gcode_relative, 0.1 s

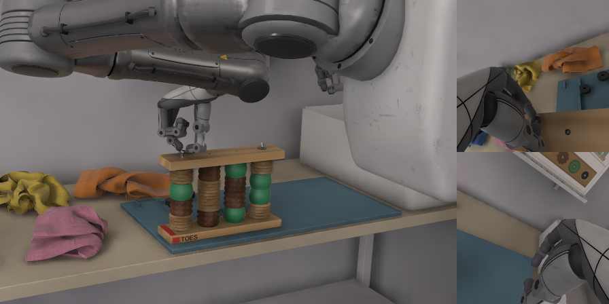R 607 -194 1062, 0 0 -100, 97 -25 0, 10, tips 17 32 123, 18 69 123, 7 47 80, -11 43 71. L 588 134 972, 6 4 -100, -86 -50 -7, 2, tips 17 -37 123, 19 -63 124, 7 -47 76, -11 -44 68. Base. Camera -527 632 1288, 86 -45 -25, -46 -89 3

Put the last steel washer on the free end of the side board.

T1 G91 G1 X0.0 Y0.0 Z0.0 A0.0 B0.0 C0.0 S9.6
T2 G91 G1 X-1.3 Y0.9 Z7.0 A0.0 B0.0 C0.0 S0.0
